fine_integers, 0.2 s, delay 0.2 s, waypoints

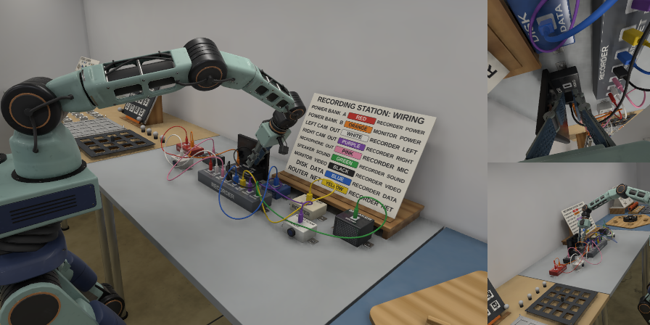R 679 29 80, 0 58 -82, -100 0 0, 19. Base. Camera -103 -822 533, 61 70 -37, 76 -64 3
67876,2875,8026,-18711,18686,5876,1871,0,0,0

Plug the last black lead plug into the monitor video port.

67854,2969,6904,-18721,18708,5856,0,4,6,-1
